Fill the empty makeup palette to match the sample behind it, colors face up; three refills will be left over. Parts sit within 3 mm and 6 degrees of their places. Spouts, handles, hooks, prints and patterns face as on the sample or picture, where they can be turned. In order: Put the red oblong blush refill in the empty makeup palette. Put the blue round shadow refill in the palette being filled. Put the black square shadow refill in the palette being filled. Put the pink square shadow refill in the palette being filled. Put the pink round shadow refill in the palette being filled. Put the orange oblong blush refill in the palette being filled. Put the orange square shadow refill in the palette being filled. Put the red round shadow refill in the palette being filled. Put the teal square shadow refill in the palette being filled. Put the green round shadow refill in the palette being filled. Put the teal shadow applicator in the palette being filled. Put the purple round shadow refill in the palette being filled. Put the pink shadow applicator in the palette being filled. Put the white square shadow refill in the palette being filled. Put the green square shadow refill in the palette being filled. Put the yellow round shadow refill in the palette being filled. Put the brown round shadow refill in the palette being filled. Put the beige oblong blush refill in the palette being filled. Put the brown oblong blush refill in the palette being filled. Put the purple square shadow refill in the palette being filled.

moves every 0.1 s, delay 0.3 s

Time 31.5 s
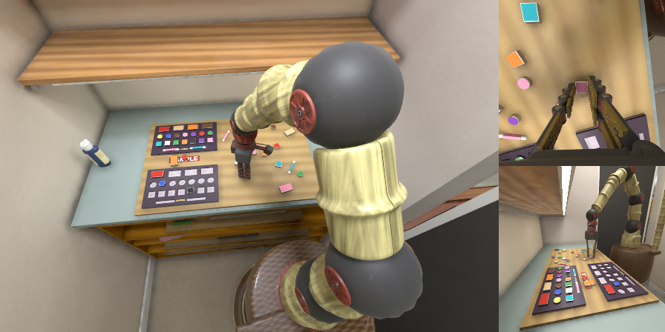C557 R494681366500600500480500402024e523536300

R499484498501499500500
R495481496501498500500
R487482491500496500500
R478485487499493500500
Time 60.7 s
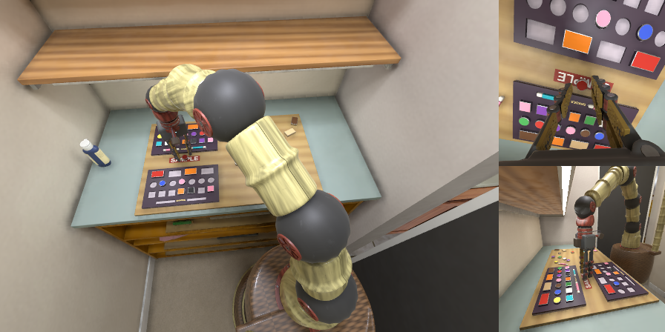C557 R431678386500600500408500461036e491555318

R500505499500500500486
R501503499
R501502499500500500482
hold
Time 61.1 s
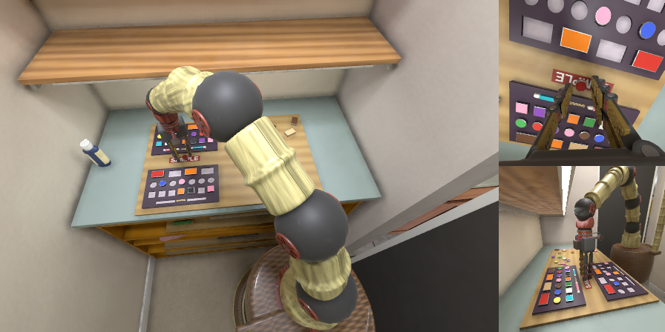C557 R430680386500600500408500461036e491556319

hold
hold
hold
hold
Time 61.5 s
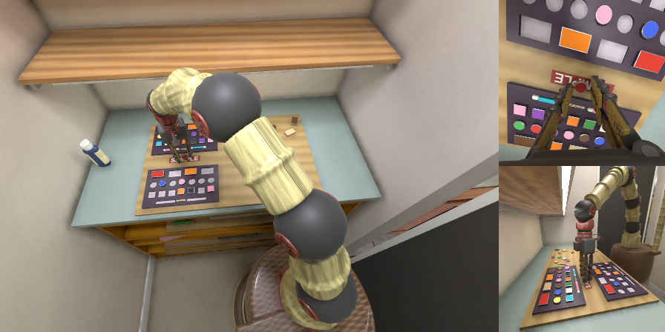C557 R430681386500600500408500461033e490557319

R501497499
R501492499500500500493
R502486499500499500504
R504481496501493500500
R508481491500486500500
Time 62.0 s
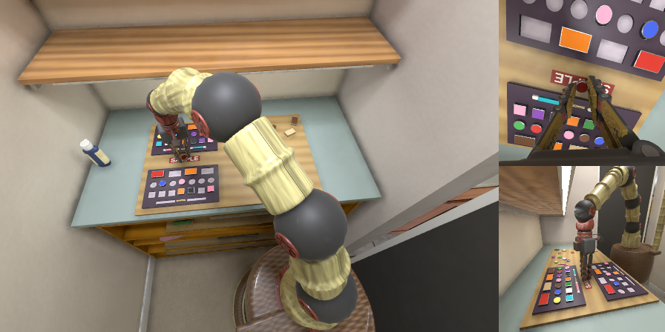C557 R430681386500600500408500461023e490557319

R513485483500477500500
R519491476500470500500
R524496470500464500500
R526497466500460500500
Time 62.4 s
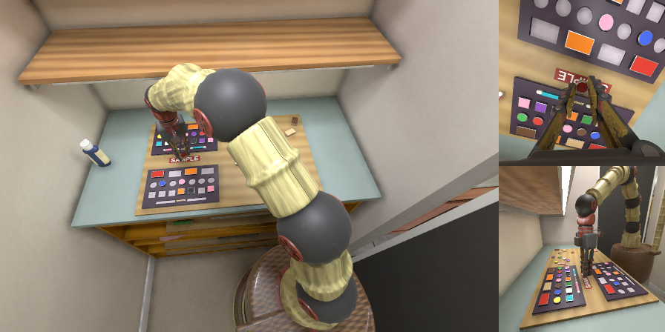C557 R431676385500600500412500452023e492553316

R527498464500459499500
R527499464500459499500
R525501469500462499500
R521503474499466500500
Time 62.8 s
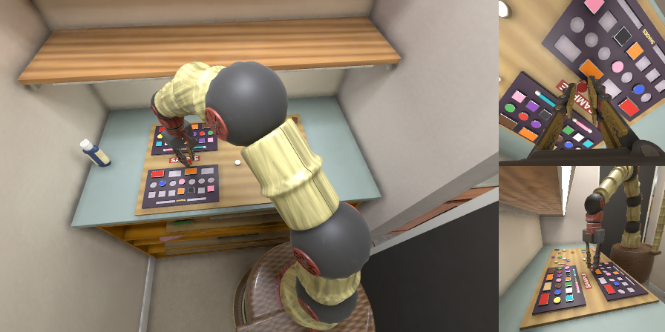C557 R439674374500600500444500417023e499546309

R515504481499474500500
R510504488500482499500
R505502494500490499500
R502499497
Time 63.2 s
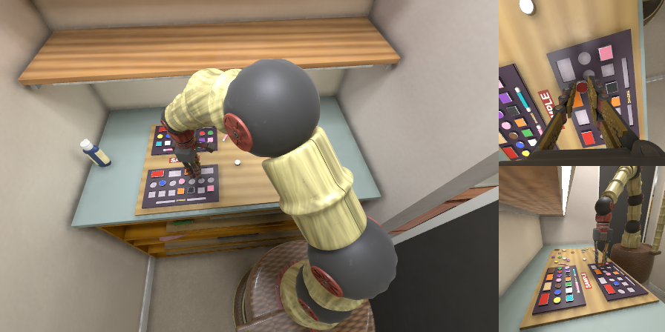C557 R449674362500600500493500400023e505540301

hold
hold
hold
R501501499
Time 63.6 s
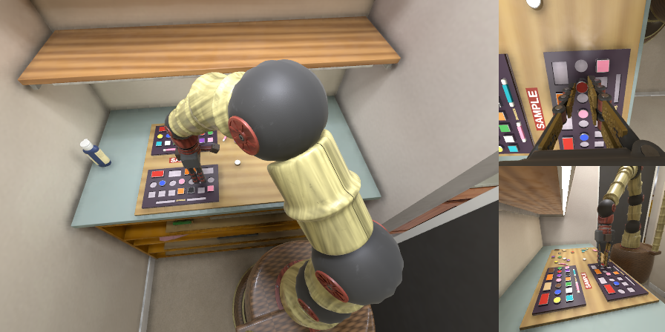C557 R451676358500600500511500401023e506540299

R501504499
R502506500
R501506500
R501505500
R501504499
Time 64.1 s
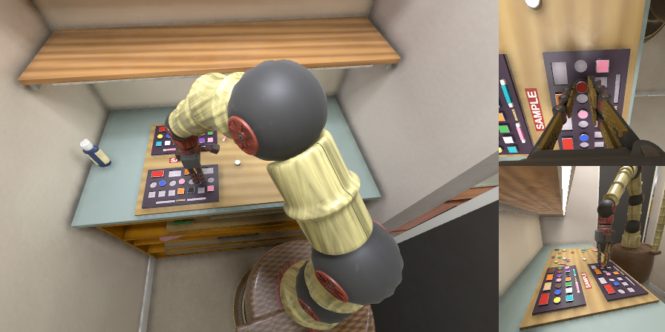C557 R451677358500600500511500401023e506540300

hold
hold
hold
R501499499500500500510
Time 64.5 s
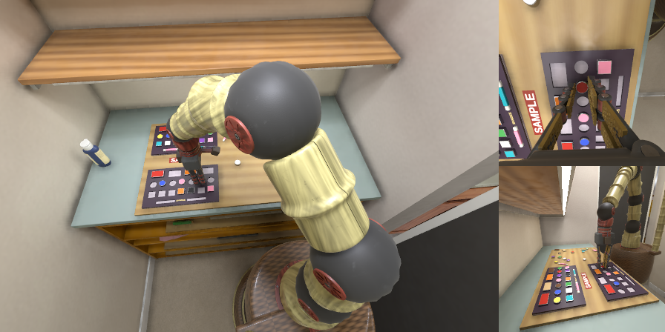C557 R451680358500600500511500401023e505541301

R501499499500500500506
hold
hold
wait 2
R502497500
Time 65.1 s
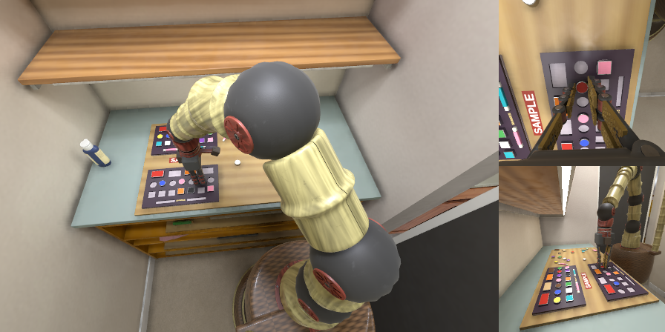C557 R451680358500600500511500401023e505541301

R502492500
R502486500
R506481500500501501500
R514481502500502501509
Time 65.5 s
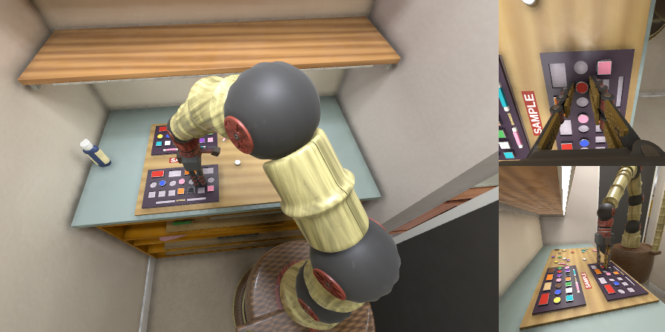C557 R451680358500600500511500401029e505541301

R526486506500503500500
R538492509500504500500
R548497511500505500500
R554498512500505500500
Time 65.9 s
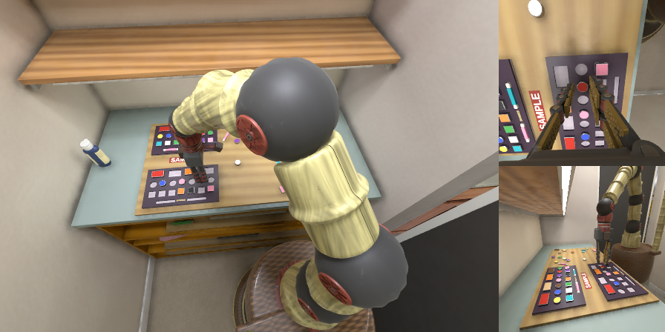C557 R455673359499600500509500400029e509539298

R556499513500505499500
R556500513501505499500
R556501513501505499500
R557501513500505499500
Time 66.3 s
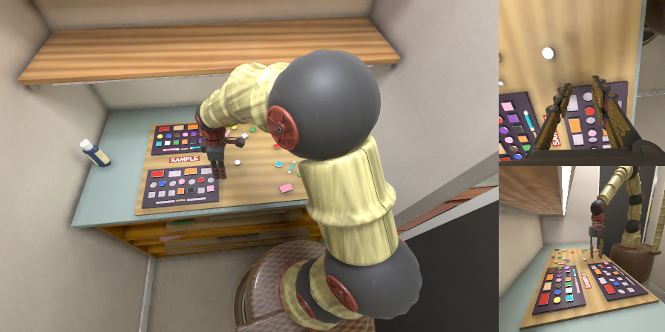C557 R473673364499600500502500400038e517536297

R557502513500505499500
R557502514500505499500e515498509
R557503513501505499500
R556504513501505498500
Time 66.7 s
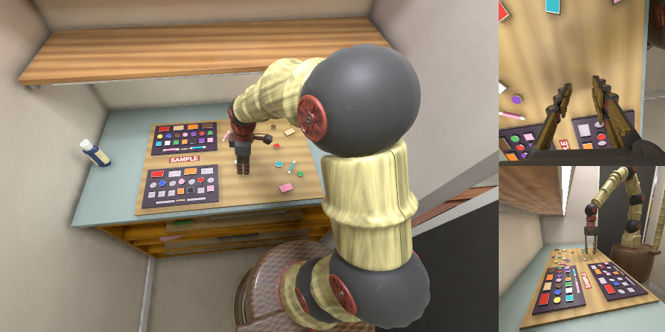C557 R492673368499600500496500400038e525535297

R550506511500505498500
R542505510500504499500
R531504507501503499500
R520504504501502499500
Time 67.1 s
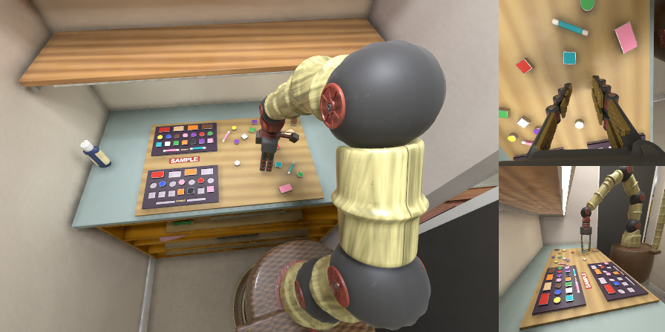C557 R516676374499600500488500401038e531535299

R509502502
R503500500500501499500
hold
hold
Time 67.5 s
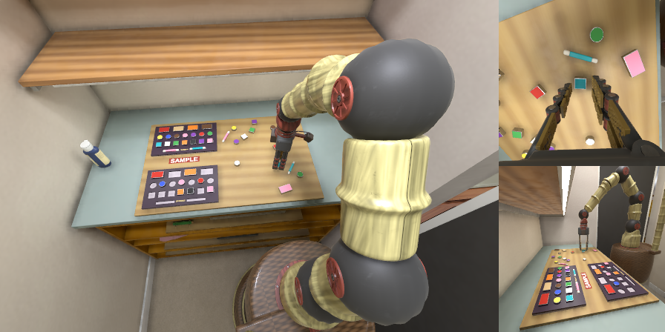C557 R527679377499600500484500401038e535536302

hold
hold
hold
R500499500
hold
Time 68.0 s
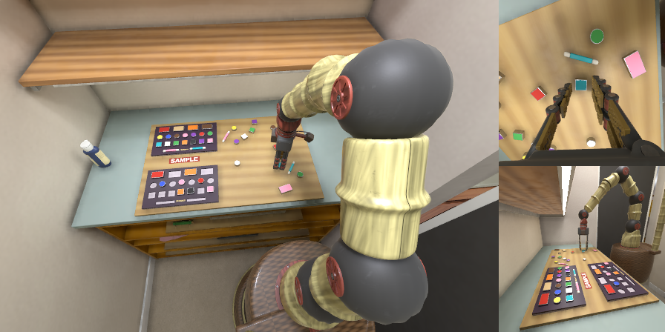C557 R528679377500600500484500401038e535536302

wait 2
R501502500500503500500
R501505500500506500500
R501507500500506500500
R500505499500503500484
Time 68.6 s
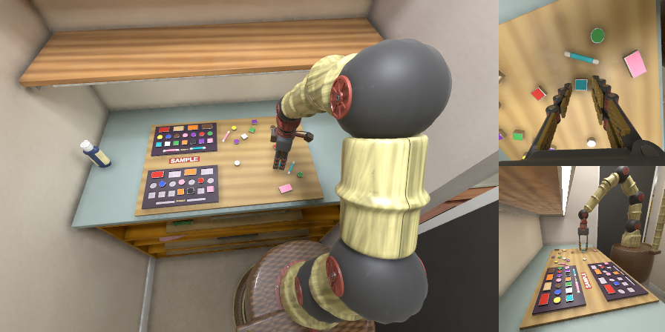C557 R527679377500600500484500401038e535536302

R500503499
R500502499
hold
hold
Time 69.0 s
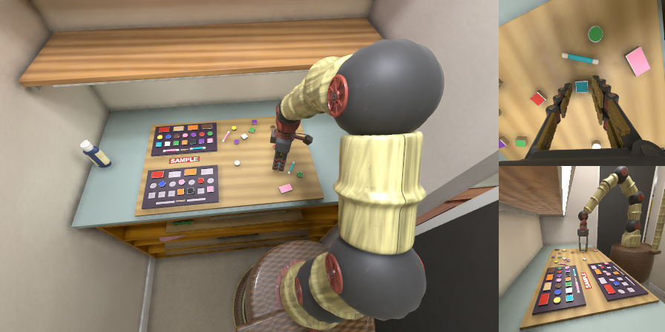C557 R528682377500600500477500403038e535538304

hold
R501498499501500500491
hold
hold
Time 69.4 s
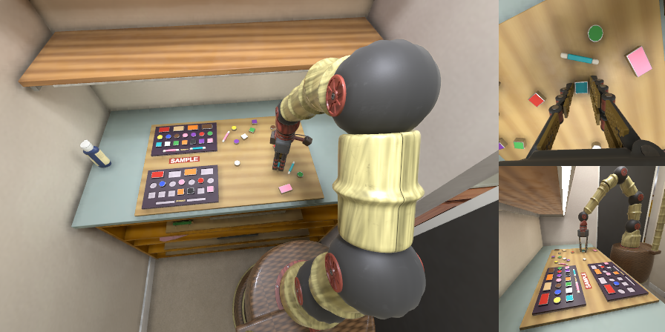C557 R527683377500600500477500403027e535538305

R501498499500500500492
R500495500
R500489500
R497484498
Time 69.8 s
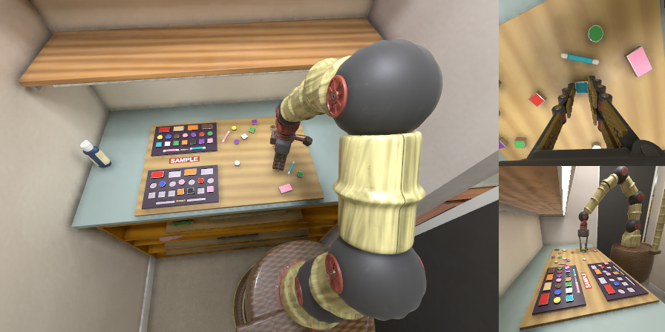C557 R528682378500600501477501403024e535538305

R493482496500499500500
R482483493499498500500
R469485491499497501500
R457488488500496501500
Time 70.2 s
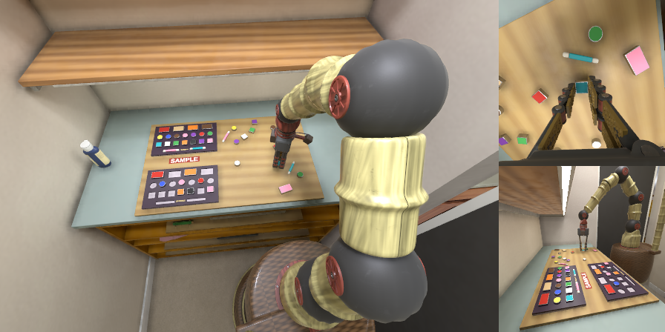C557 R527680378500600501477501403024e535537302

R450492485500496501500
R446495483500496501500
R445498484500496501500
R445499484500496501500
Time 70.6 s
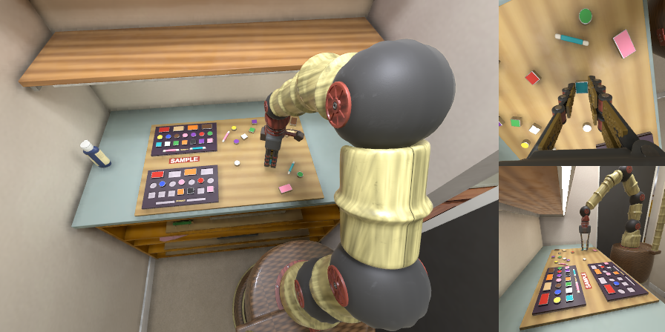C557 R516674374500600500481500402024e532534298

R445499484499496501500
R445499483499496501500
R445499483499496501500
R445499484500495502500
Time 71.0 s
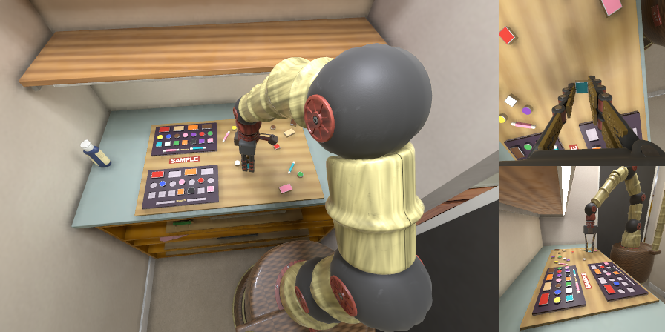C557 R494673368501600501486501401024e525534296

R445499484500495502500
R445499484500496502500
R445498484499496501500
R446498484499496501500
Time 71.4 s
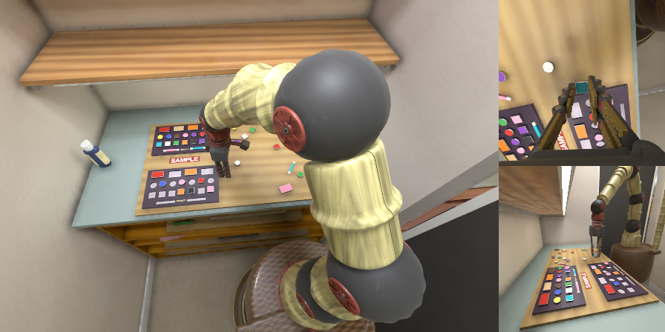C557 R472673362501600500492500400024e517536296

R445498484500496501500
R445500484500496501500
R445500483500496501500
R446502484500496502500
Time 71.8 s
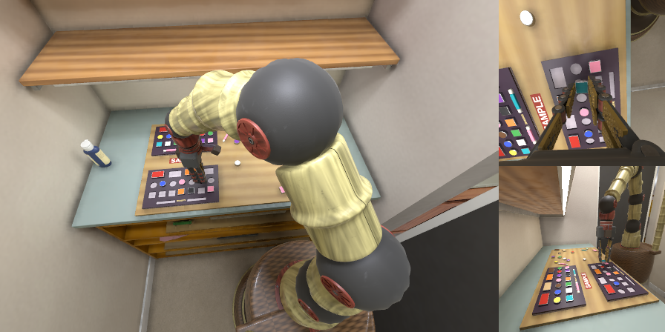C557 R450673356501600500498500400024e507538297

R446503484500496502500
R450505485499496501500
R455505487500496501500
R465504490500496501500
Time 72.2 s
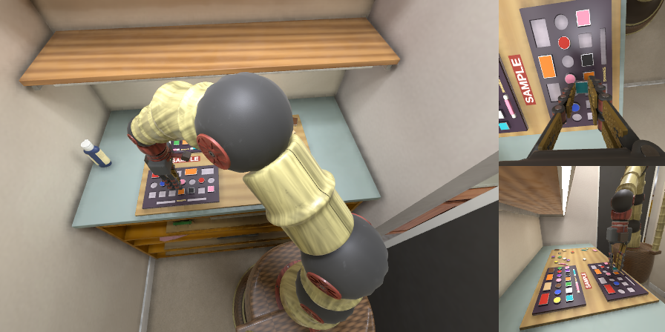C557 R428673349501600501503500400024e496543297

R477503493
R489502495
R497500498
R500499499
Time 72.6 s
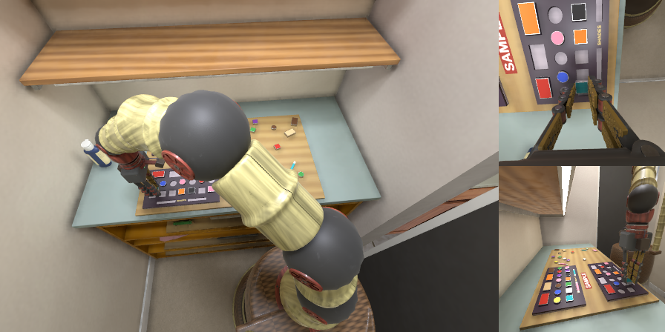C557 R412675345501600500508500400024e485548298

hold
hold
R501502500500499500500
R502505500
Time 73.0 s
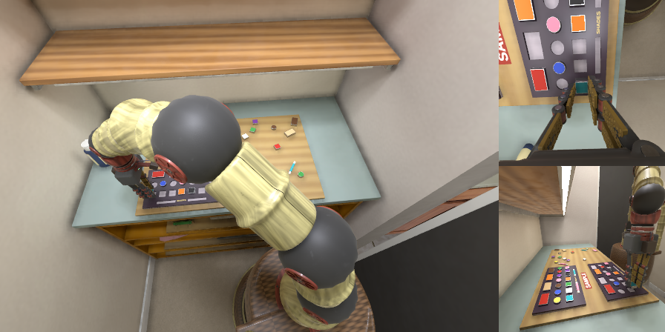C557 R407677343500600500510500400024e483550298

R502507500
R501506500
R501505499
R501503499
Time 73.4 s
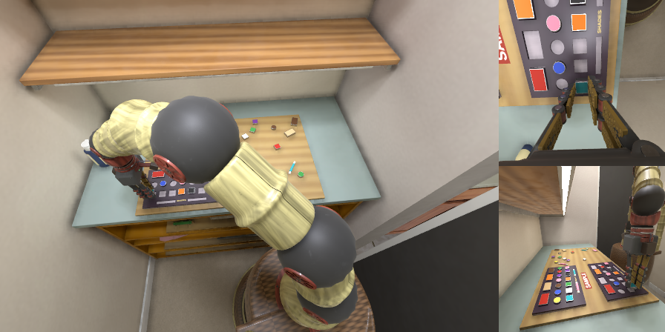C557 R407678344500600500511500401024e482551298

R502501499
hold
hold
R501499500500500500510
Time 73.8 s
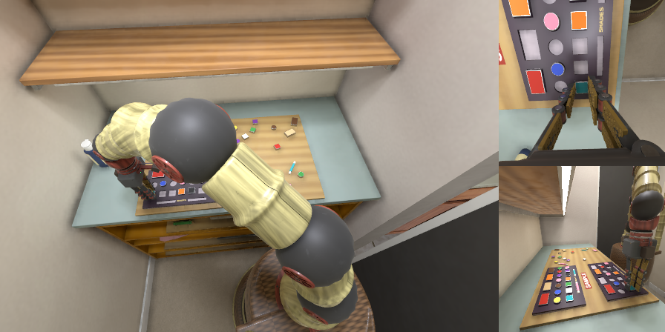C557 R407681343500600500511500401024e481552299

R501499500500500500507
hold
hold
hold
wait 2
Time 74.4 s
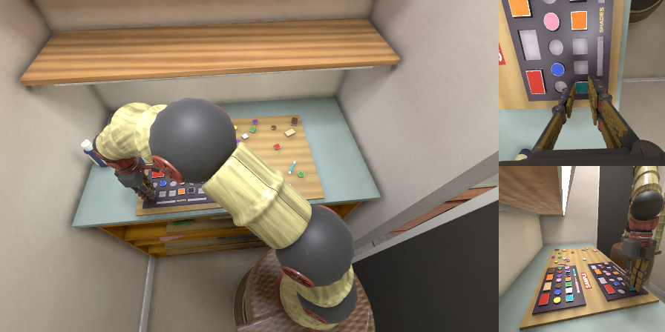C557 R407681344500600500511500401024e481552299

hold
R501495499
R501489499
R504483500
R511480500
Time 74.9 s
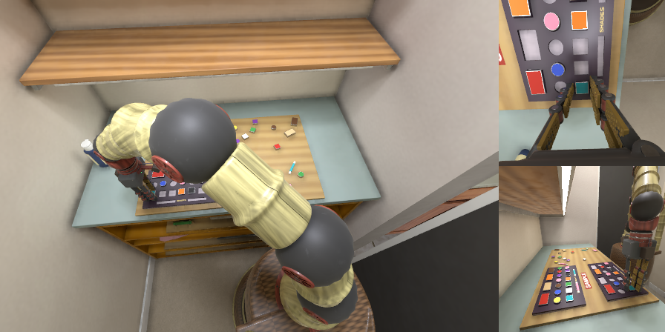C557 R407681344500600500511500401031e481552299

R522483502500500500507
R535489505
R547494507
R555497508
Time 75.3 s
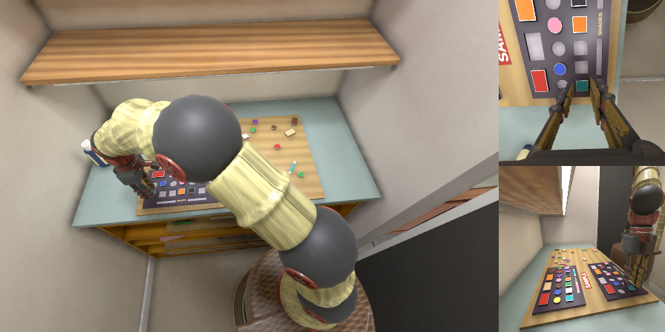C557 R408676344500600500511500401031e484549298

R559498509
R561499509
R560498509
R560498509
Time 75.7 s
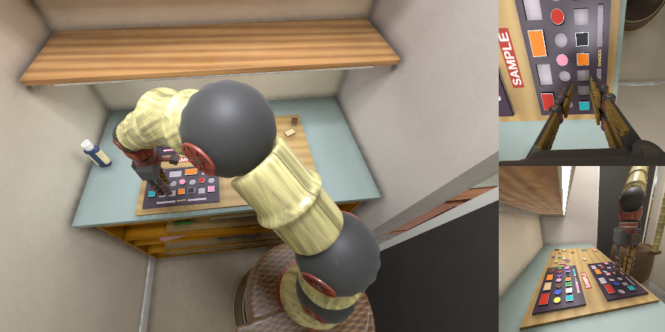C557 R422674346500600500511500401032e495543296

R560498509
R561498509
R561499509
R561499509
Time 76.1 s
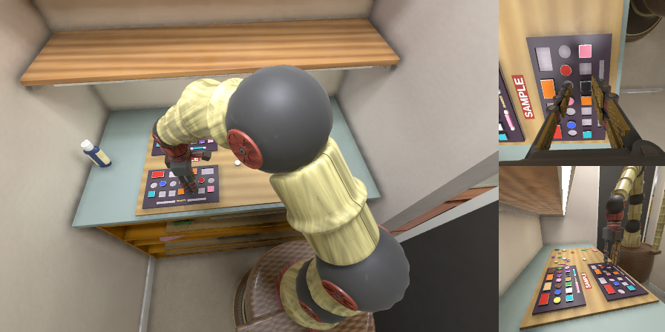C557 R448674350499600500511500401038e508538294

R561498510
R561498510
R561499509
R561499509
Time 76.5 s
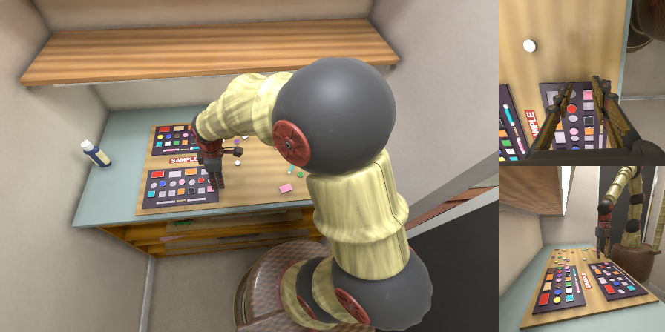C557 R472674354499600500511500401038e519534291

R561500509
R561501510
R561502510
R562501510
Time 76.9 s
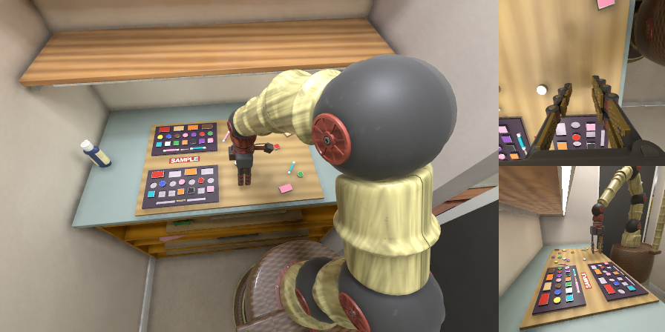C557 R495674358499600499511500401038e528533289

R562502509
R562504509
R558505509501500498500
R551505508
